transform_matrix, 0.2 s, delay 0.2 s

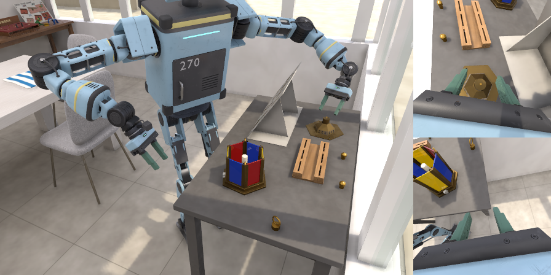R 382 -346 175, 47 35 -81, 59 -81 -1, 50. L 405 511 118, 14 -65 -74, -98 -21 0, 65. Base. Camera 1179 -611 806, -72 42 -55, 52 85 -4
right matrix: 0.657 0.590 0.469 0.382 0.477 -0.807 0.348 -0.346 0.584 -0.005 -0.812 0.175; gripper: 0.050
left matrix: 0.161 -0.977 0.143 0.405 -0.726 -0.215 -0.653 0.511 0.668 0.001 -0.744 0.118; gripper: 0.065
base: 0.000 0.000 0.000

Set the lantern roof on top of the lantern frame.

right matrix: 0.658 0.590 0.469 0.382 0.477 -0.807 0.348 -0.346 0.584 -0.005 -0.812 0.175
left matrix: 0.167 -0.975 0.148 0.400 -0.726 -0.223 -0.650 0.522 0.667 0.001 -0.745 0.110
